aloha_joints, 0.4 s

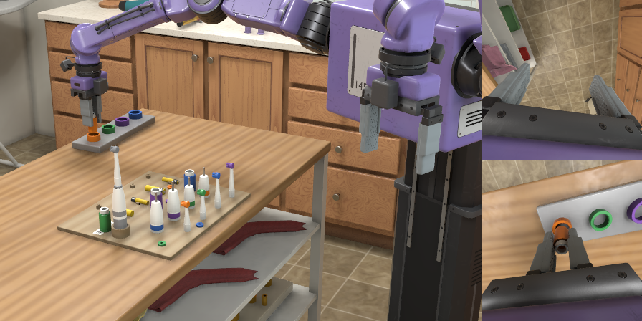R joints 120 65 6 42 -13 -79 -136, 410 -740 79, 0 0 -100, -91 -40 0, 23. L joints 165 -3 -17 97 32 -82 5, 479 338 334, 0 0 -100, 0 100 0, 94. Torso joints 785. Base. Camera 1300 1019 742, -57 -73 -37, -79 62 0
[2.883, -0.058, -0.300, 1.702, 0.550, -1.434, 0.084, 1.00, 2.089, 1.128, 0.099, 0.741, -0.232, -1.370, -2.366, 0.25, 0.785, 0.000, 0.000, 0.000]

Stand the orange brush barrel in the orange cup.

[2.883, -0.057, -0.301, 1.703, 0.550, -1.434, 0.084, 1.00, 1.978, 1.124, 0.146, 0.710, -0.198, -1.325, -2.405, 0.18, 0.785, 0.000, 0.000, 0.000]
